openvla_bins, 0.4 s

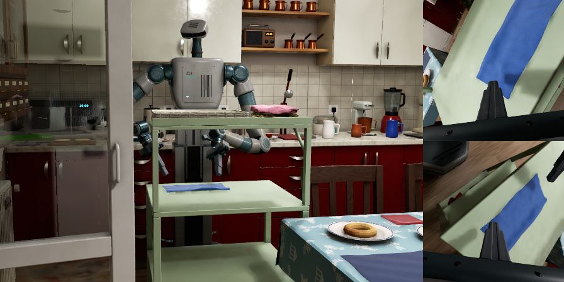R -230 159 2358, 50 86 -12, 69 -48 -54, 0. L 36 160 2377, 3 76 -64, -70 48 54, 0. Base. Camera 1301, 1 -99 -12

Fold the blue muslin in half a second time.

135 131 122 144 85 149 5 127 133 110 142 85 150 5 128 128 128
